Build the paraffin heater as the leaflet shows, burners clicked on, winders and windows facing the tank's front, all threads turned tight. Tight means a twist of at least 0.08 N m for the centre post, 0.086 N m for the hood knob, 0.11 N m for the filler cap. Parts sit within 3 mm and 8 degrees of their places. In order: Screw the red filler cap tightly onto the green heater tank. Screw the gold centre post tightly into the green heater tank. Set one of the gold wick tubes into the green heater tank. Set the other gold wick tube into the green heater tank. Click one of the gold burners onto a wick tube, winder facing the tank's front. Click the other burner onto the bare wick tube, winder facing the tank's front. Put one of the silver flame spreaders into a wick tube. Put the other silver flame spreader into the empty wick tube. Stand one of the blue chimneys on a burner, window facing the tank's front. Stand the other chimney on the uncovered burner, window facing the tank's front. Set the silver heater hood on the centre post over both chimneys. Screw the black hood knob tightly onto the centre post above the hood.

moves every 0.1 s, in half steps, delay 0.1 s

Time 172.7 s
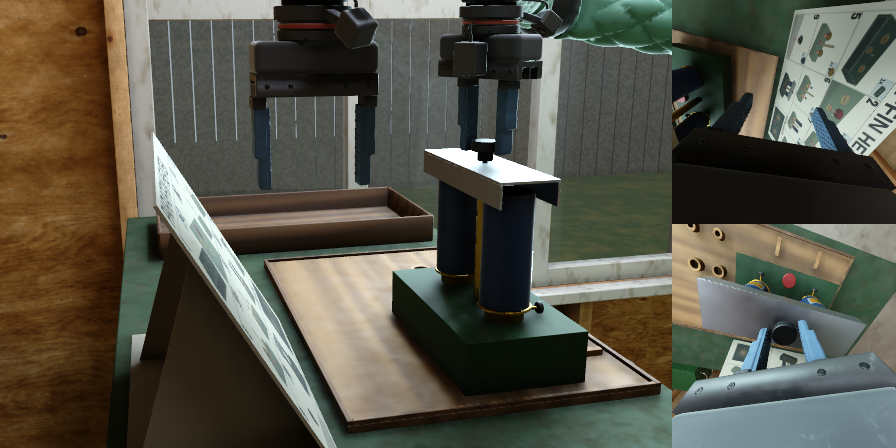C514 R546536477500600500567500426039e593490595 L498537433499600500403499476083e609483369

hold
hold
R504498500500546500500
R504498500500592500500
R502498502500606502500
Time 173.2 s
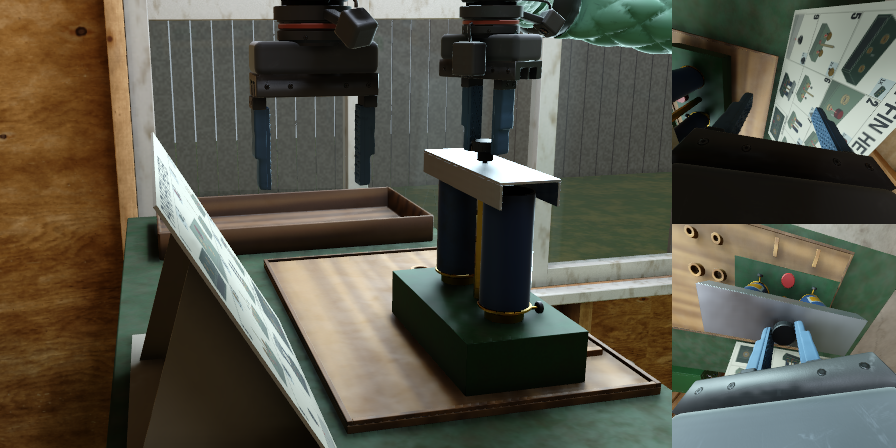C514 R546536477500600500556500417030e593489595 L498537433499600500403499476083e609483369

R502498502500608500500e501490486
R502500502500608500500
R502500502500610502500
R502500502500608502500
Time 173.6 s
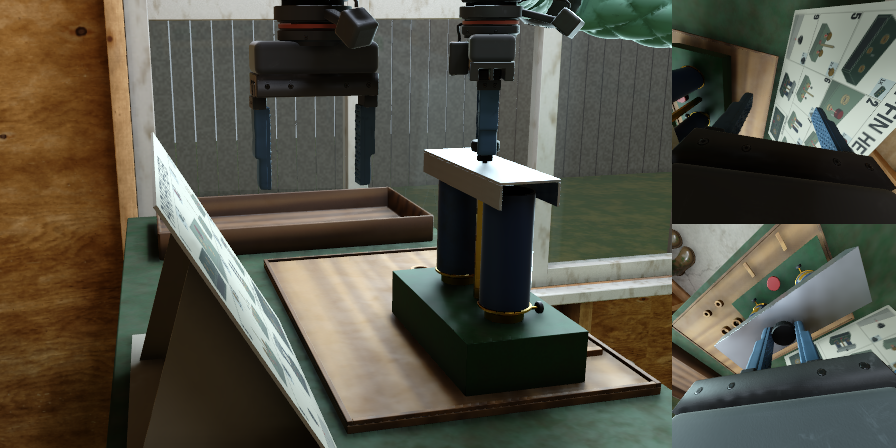C514 R546536477500600500488500401030e593485594 L498537433499600500403499476083e609483369

R502500502500608500500
R502500502500610500500
R504500502500610502500
R504500502500606502500e503482484
